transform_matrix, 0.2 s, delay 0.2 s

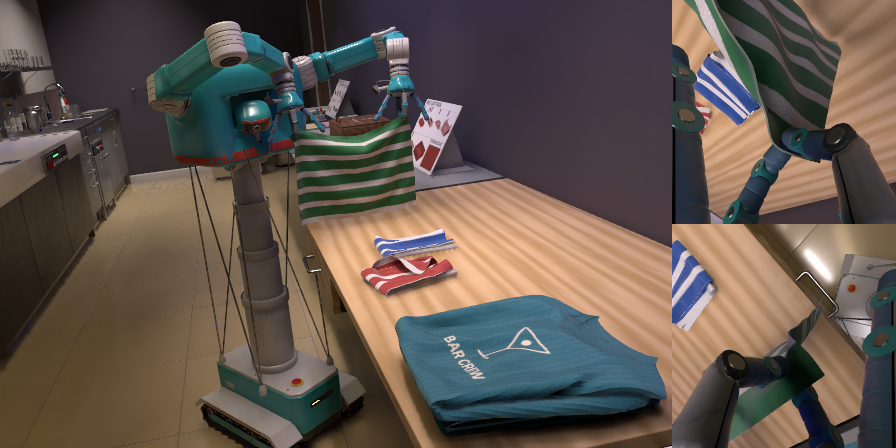R 293 -12 1104, 28 -10 -95, -77 57 -29, 0, tips 0 -4 119, 83 0 119, 0 4 120, -79 0 121. L 484 258 1112, 18 -24 -95, -78 55 -29, 0, tips 0 8 121, 83 0 119, 0 -2 117, -76 0 122. Base. Camera 1643 -1223 1357, -68 67 -29, 72 69 -11
right matrix: -0.572 -0.770 0.282 0.293 -0.816 0.570 -0.097 -0.012 -0.086 -0.286 -0.954 1.104; gripper: 0.000; thumb: 0.000 -0.004 0.119; index: 0.083 0.000 0.119; middle: 0.000 0.004 0.120; ring: -0.079 0.000 0.121
left matrix: -0.597 -0.781 0.182 0.484 -0.797 0.552 -0.244 0.258 0.090 -0.291 -0.953 1.112; gripper: 0.000; thumb: 0.000 0.008 0.121; index: 0.083 0.000 0.119; middle: 0.000 -0.002 0.117; ring: -0.076 0.000 0.122
base: 0.000 0.000 0.000

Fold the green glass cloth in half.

right matrix: -0.577 -0.760 0.298 0.307 -0.812 0.574 -0.110 -0.023 -0.088 -0.305 -0.948 1.071; thumb: 0.000 0.016 0.103; index: 0.085 0.000 0.117; middle: 0.000 -0.027 0.090
left matrix: -0.591 -0.780 0.206 0.499 -0.801 0.539 -0.258 0.248 0.090 -0.318 -0.944 1.080; thumb: 0.000 -0.015 0.103; index: 0.085 0.000 0.118; middle: 0.000 0.023 0.092; ring: -0.075 0.000 0.122
